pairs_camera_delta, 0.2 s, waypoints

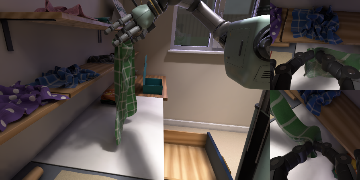R -17 -256 808, -63 77 -5, -63 -48 61, 0, tips 0 -11 142, 23 89 140, 0 1 145, -23 78 145. L -60 -198 595, -79 51 33, 19 -31 93, 0, tips 0 10 145, 23 -77 146, 0 -7 147, -23 -78 145. Base. Camera 1268, 2 -95 -32

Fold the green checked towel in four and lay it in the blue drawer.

R: position x=-14 y=+5 z=-2 rotation rx=+4.2 ry=-2.7 rz=+1.9 thumb thumb_x=+0 thumb_y=+25 thumb_z=-15 index index_x=+0 index_y=+1 index_z=+0 middle middle_x=+0 middle_y=-40 middle_z=-37 ring ring_x=+0 ring_y=+1 ring_z=-1 | L: position x=-15 y=+2 z=-6 rotation rx=+0.1 ry=-0.5 rz=-0.4 grip=+1 thumb thumb_x=+0 thumb_y=-16 thumb_z=-8 index index_x=+0 index_y=+0 index_z=+0 middle middle_x=+0 middle_y=+27 middle_z=-15 ring ring_x=+0 ring_y=+0 ring_z=+0 | base forward=+0 left=+0 turn_left=+0.0
